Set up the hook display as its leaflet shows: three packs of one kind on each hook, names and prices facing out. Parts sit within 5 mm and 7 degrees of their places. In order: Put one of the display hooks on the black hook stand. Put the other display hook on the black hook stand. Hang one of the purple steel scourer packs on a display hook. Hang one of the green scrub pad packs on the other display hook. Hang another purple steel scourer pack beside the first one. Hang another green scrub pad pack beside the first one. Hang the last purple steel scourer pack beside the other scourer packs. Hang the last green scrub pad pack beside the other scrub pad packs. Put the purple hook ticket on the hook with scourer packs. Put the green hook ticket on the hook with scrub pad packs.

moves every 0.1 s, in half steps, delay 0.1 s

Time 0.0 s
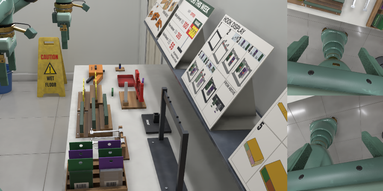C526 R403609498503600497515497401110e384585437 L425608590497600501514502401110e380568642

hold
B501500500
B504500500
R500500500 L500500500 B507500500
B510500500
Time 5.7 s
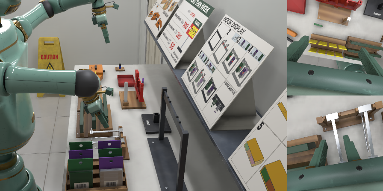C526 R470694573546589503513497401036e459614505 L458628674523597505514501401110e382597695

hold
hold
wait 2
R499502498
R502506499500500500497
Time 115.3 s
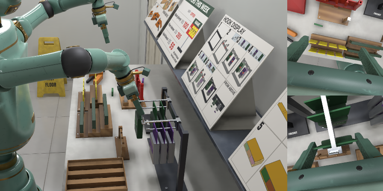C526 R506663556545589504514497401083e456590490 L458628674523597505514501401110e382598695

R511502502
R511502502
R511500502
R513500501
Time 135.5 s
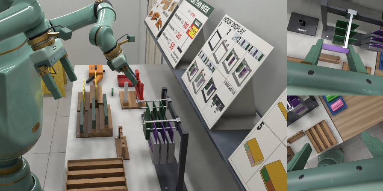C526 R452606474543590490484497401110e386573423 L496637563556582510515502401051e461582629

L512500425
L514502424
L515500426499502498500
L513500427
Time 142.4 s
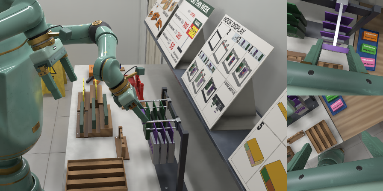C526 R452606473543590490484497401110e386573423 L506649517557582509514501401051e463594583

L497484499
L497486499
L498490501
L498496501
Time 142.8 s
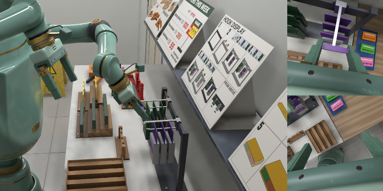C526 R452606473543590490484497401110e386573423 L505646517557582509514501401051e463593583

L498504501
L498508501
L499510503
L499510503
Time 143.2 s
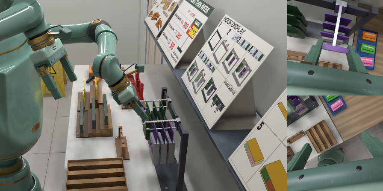C526 R452606473543590490484497401110e386573423 L505648517557582509514501401051e463593583

L501512502
L501516502
L501520502
L503522501
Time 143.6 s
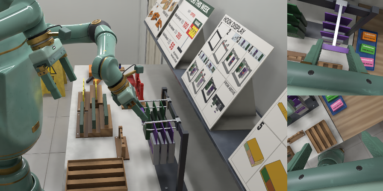C526 R452606474543590490484497401110e386573423 L505648517558581509514501401051e463594583

L503522501
L503524501
L503526501
L503528501
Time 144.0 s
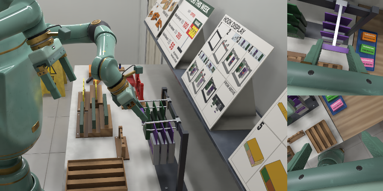C526 R451606474544590490484497401110e386573423 L505648517559580509514501401051e463594583

L503530501
hold
L504530500
hold
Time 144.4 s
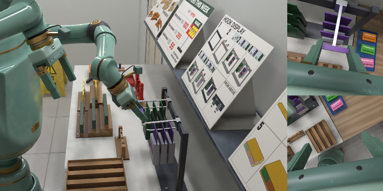C526 R451606474544589490484497401110e386573423 L505649517559580509514501401052e463594583

hold
L504526500
L504524500
L504520500
L504518500
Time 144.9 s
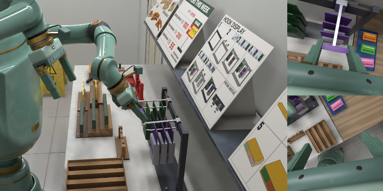C526 R451606474544590490484497401110e386573423 L505649517558581509514501401051e463594583

L504516500
L504514500
hold
hold
L503510501
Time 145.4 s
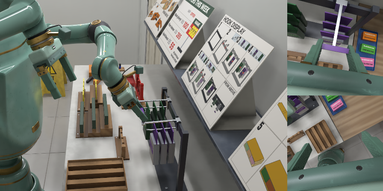C526 R452606474543590490484497401110e386573423 L505649517558581509514501401051e463594583

L503506503
L503502501
L503500501
L501496502
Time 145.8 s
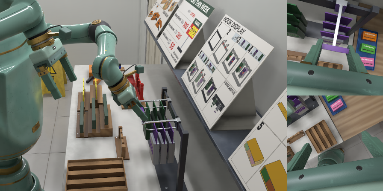C526 R452606473543590490484497401110e386573423 L505648517557582509514501401051e463593583

L501494502
L501492502
L500490500
L497492499
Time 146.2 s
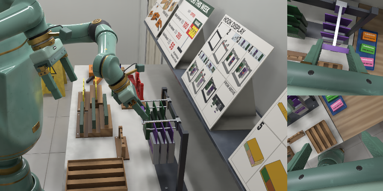C526 R452606473543590490484497401110e386573423 L505646517557582509514501401051e463593583

hold
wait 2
L501502502
L503504501499500503500
L503504501500500504500
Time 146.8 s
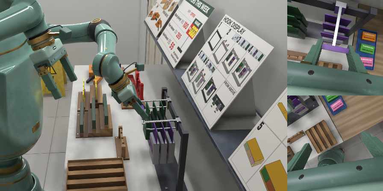C526 R452606473543590490484497401110e386573423 L505646517557582509514501401051e463593583

L503504501500500504500
hold
L500502500
L500502500
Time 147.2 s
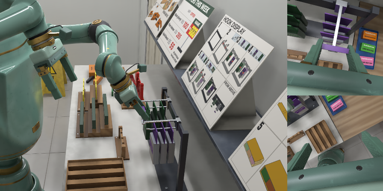C526 R452606473543590490484497401110e386573423 L506647517555583509514501401051e463594583

L500504500
L500504500
L498504501
L498506501
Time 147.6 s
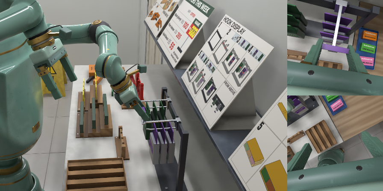C526 R452606473543590490484497401110e386573423 L506648517555583509514501401051e463594583

hold
L500506500
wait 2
L501504502
L499500503
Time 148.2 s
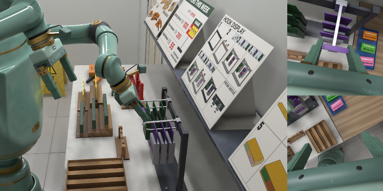C526 R452606473543590490484497401110e386573423 L506648517555583509514501401051e463594583

hold
L498498501
hold
L498498501
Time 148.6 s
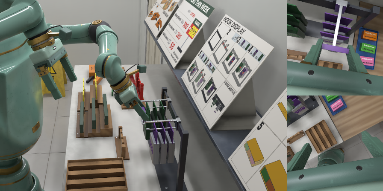C526 R452606473543590490484497401110e386573423 L506648517555583509514501401051e463594583

L498496501
hold
hold
hold
L500502500
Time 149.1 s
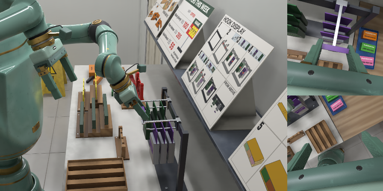C526 R452606473543590490484497401110e386573423 L506647517555583509514501401051e463594583

hold
L497502499
L497502499
L498504501
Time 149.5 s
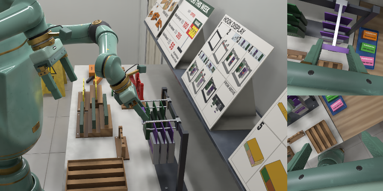C526 R452606473543590490484497401110e386573423 L505648517555583509514501401051e463594583

hold
hold
L498500501
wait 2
L498504501
L498506501
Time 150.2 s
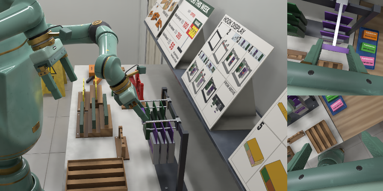C526 R452606473543590490484497401110e386573423 L505649517555583509514501401051e463594583

L498508501
L498508501
L500510500
L500510500
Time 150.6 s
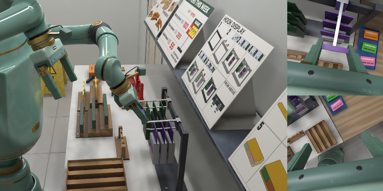C526 R452606473543590490484497401110e386573423 L505650517555583509514501401051e463596583

L500506500
L500504500
L500506500
L500508500
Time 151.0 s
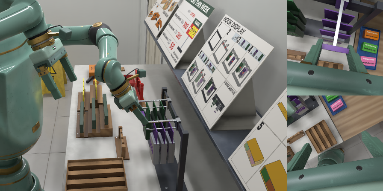C526 R452606474543590490484497401110e386573423 L506652517555583509514501401051e463596583

L500508500
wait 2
L500504500
L498502501
L500500500
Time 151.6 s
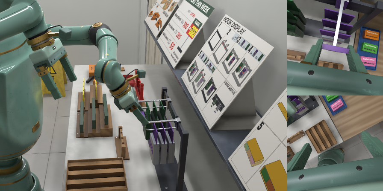C526 R452606474543590490484497401110e386573423 L505652517555583509514501401051e463596583

L500498500
L500494500
L500494500
hold
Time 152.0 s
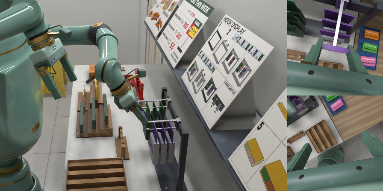C526 R452606473543590490484497401110e386573423 L506651517555583509514501401051e463596583

hold
hold
L498500501
L498502501
hold
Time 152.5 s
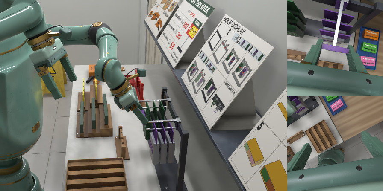C526 R452606473543590490484497401110e386573423 L506651517555583509514501401051e463596583

hold
hold
L500500500500500500521
hold
hold
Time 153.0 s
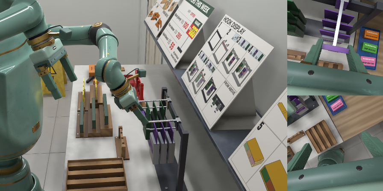C526 R452606473543590490484497401110e386573423 L506652517555583509514501401072e463596583

L498498501
hold
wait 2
L496492500
L491482499
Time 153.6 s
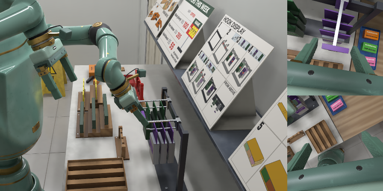C526 R452606473543590490484497401110e386573423 L505651517555583509514501401072e463595583

L485468499
L478460500
L477454500
L476456505
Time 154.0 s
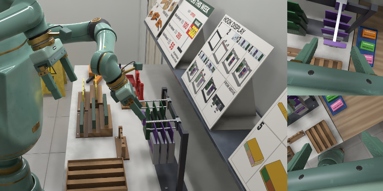C526 R452606473543590490484497401110e386573423 L501643516555583509514501401072e462590584

L479462523501496502500
L478468545499494503500
L479480570500490504500
L481490591500486504500
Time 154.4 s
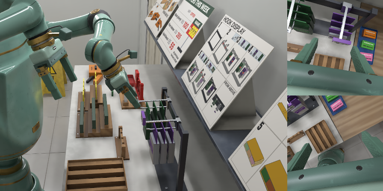C526 R452606473543590490484497401110e386573423 L497636525553584510518501402072e462583592

L482496605500484504500
L481498614500484506500e500480592
L481500614500484506500e495484594
L478500613500482506500e488484592
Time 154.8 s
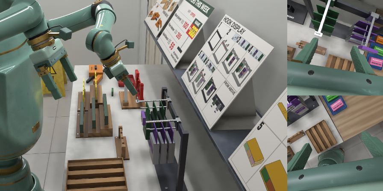C526 R452606474543590490484497401110e386573423 L493635548549586515528501404072e462578612

L478500611500482506500e483488592
L478502611500482504500e479494591
L478502613500482504500
L478500613500484506500
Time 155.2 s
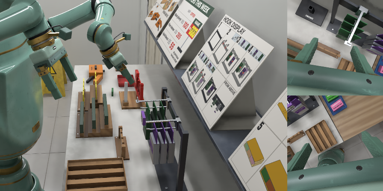C526 R452606473543590490484497401110e386573423 L488635571545587520540500408072e457576633

L476498612500484506500
L476498612500482504494
L478502611500480504500
L481508614500478504494e447532586
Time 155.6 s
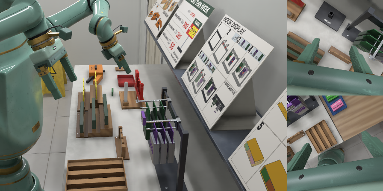C526 R452606474543590490484497401110e386573423 L483635595539589524551501414066e447578653

L480518612500474504500
L478526611498468505494
L477530609498464505500
L477534605500464504494
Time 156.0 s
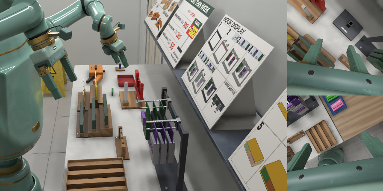C526 R452606474543590490484497401110e386573423 L479640618530591529569500427054e434587670

L479538604500464504500
L480538606497464503494
L479536608497464503500
L477534609499464503494
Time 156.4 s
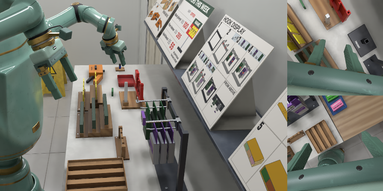C526 R452606474543590490484497401110e386573423 L476648641519592533585501448042e421600681

L476532607499464503500
L477534609497464503494
L477536609496464501500
L476536607498464501500
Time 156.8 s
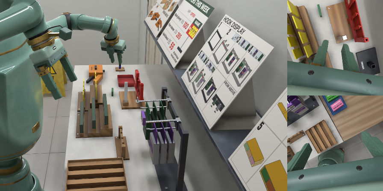C526 R452606474543590490484497401110e386573423 L471655663509594534596501472030e407613686

L476534607498464501500
L477534609498464501500e459516505
L479538598498468501500e467512502
L481546580498472501497e477516500
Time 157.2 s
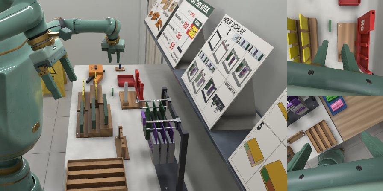C526 R452606474543590490484497401110e386573423 L468663685500595533600501497030e398618687

L487556556500480500500
L490566536500490500500
L494574519e496492501
L495580510e501484502
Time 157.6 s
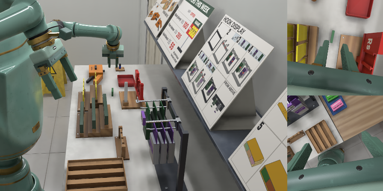C526 R452606474543590490484497401110e386573423 L466677693496595531600502507027e396619687

L497580508502500499500e509484501
L497580508e520480501
L497576508e525482499
L498566505e527488498
